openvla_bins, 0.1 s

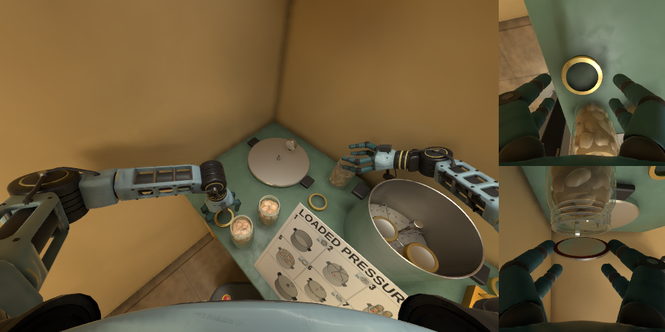R 375 -35 674, -68 -11 73, -61 63 -47, 65, tips 18 -41 131, 19 40 131, -19 36 131, -19 -36 131. L -95 162 647, 0 60 80, 85 -42 32, 77, tips 19 47 131, 19 -47 131, -19 -47 131, -19 47 131. Base. Head 0 53. Camera 683, 0 -60 -80

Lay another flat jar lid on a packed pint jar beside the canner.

129 130 130 128 128 128 115 128 128 128 128 128 128 128 128 128 128 128 128 128 128 128 128 128 128 177 128 128 128 128 128 128 128 128 128 128 128 128 128 128 128 128 128
